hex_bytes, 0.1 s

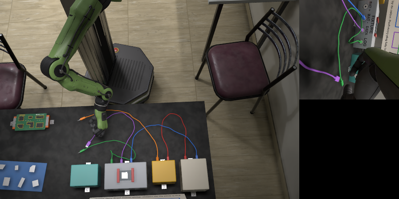R -317 1408 396, -70 62 -36, 54 13 -83, 12, tips 18 28 106, 18 66 108, 6 44 74, -10 40 66. Base. Camera 1471, -2 93 37, 100 2 0

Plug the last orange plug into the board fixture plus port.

800800800800800800DFD8008008008008008008008008008008008006E97FC873
